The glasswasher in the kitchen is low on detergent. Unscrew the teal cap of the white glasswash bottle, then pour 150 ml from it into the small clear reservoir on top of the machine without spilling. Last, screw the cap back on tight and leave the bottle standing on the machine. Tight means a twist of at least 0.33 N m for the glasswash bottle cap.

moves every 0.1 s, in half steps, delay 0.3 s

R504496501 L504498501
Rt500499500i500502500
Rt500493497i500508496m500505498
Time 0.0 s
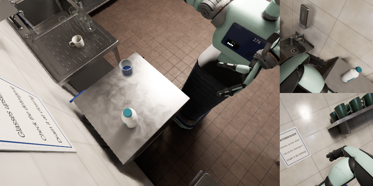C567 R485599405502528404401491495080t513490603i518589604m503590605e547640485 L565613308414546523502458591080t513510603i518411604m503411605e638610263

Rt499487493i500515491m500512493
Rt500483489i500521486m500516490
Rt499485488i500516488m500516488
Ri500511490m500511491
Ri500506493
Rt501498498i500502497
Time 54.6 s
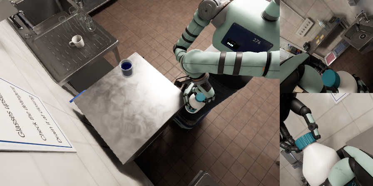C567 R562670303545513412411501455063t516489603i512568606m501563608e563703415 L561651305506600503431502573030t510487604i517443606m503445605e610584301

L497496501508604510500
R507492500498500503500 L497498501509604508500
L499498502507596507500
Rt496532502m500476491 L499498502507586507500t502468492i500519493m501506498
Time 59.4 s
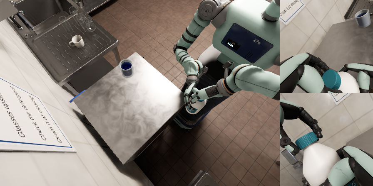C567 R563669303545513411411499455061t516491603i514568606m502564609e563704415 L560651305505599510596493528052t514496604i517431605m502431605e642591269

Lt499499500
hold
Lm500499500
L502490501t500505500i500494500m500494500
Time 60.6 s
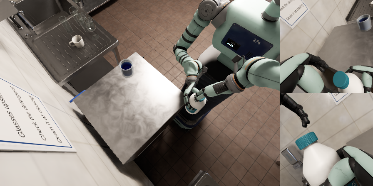C567 R562669303545513411411499455061t515491603i514568606m502564609e562704415 L563638303504599510596493528060t513497604i518424605m503425605e649586270

R400490491501510503500e443470498 L556490460
R401490489501510503500e446468495 L542496470
R402488487501510503500e451468491 L528498483
R404490486499512504500e454468486 L516498494
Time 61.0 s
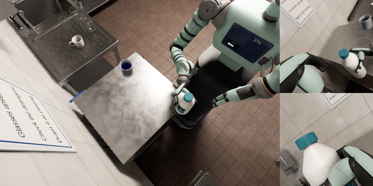C567 R547669302540514409408498460061t515491603i514568606m502564609e554700416 L575630294504599510596493528060t513497604i518424605m503424605e665587268

R404490486499512504500e456466483
R403492483502510504500
R405494480502510504500
R405498480499512504500
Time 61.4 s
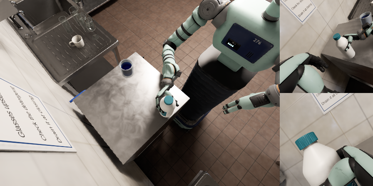C567 R524668299532514406406496467061t515491603i514568606m502564609e542693414 L582630288504599510596493528060t513497604i518424605m503424605e673588267

R406504478499514504500
R411512479499516504500
R420522480499516504500
R439528483501516503500
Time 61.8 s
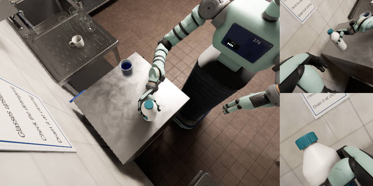C567 R502667294525515404404493474061t515491603i514568606m502564609e534685409 L582630289505599510596493528060t513497604i518424605m503424605e673588267

R461530490501514503500
R481524497502510501500
R494514498 L503496502
R500506500500504500500
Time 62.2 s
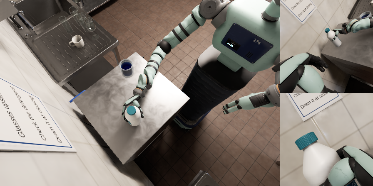C567 R483672289514515402402490484061t515491603i514568606m502564609e533680401 L582630288505599510596493528060t513497604i518424605m503424605e673588267

hold
hold
hold
hold
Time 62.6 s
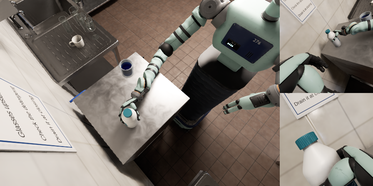C567 R480676288509515402401490489061t515491603i514568606m502564609e535682397 L582630288505599510596493528060t513497604i518424605m503424605e673588267

hold
L500498500
hold
hold
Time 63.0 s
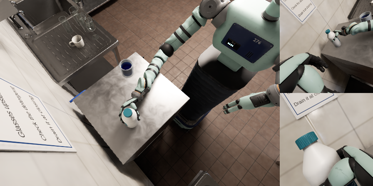C567 R480676288509515402401490490061t516491603i514568606m503564609e535682397 L582630289505599510596493528060t513497604i518424605m503424605e673588267

Rt497532502i502469493m502480493
Rt498515503i501484499m501488497
Rt500499500i500499500m499500500
Ri499500500m499501500
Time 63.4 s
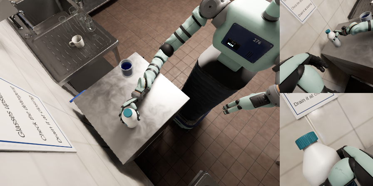C567 R480676288509515402401490490061t516491603i514568606m503564609e535682397 L582630288505599510596493528060t513497604i518424605m503424605e673588267

Rt500499500i499500500m500501500
Rt499499500i499499500m500501499
Rt499498500i499500500m500502499
Rt498496498i501510500m501509497 L501498503
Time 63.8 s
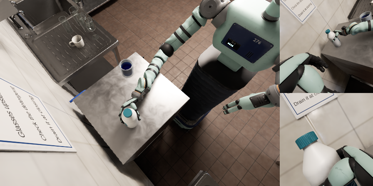C567 R480676288509515402401490490067t516489603i515572606m502566609e535682397 L582630288505599510596493528060t513497604i518424605m503424605e673588267

Rt495492495i502516498m501520495
Rt499489491i503523494m501527495
Rt497485487i504523490m500524494
Rt498490491i503512494m500514496
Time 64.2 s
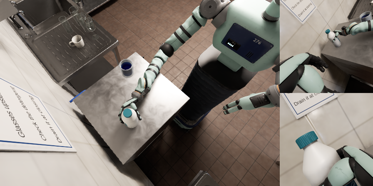C567 R480676288509515402401490490076t516484601i514576606m502570608e535682397 L582630288505599510596493528060t513497604i518424605m503424605e673588267

R503496502t499498498i501502498m500505497
R503496507t500503503i500497501
R502496516t501505505i500499500
R499496531t500505504
